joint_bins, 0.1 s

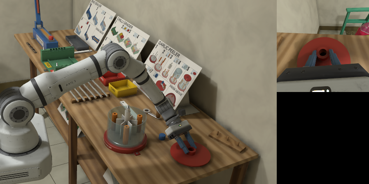R joints -8 63 78 -76 58 -47, 755 -90 30, 29 -79 -54, -94 -35 1, 40. Torso joints 498. Camera 57 -1136 933, 34 82 -47, 94 -33 9

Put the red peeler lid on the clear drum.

128 124 130 130 129 125 70 128
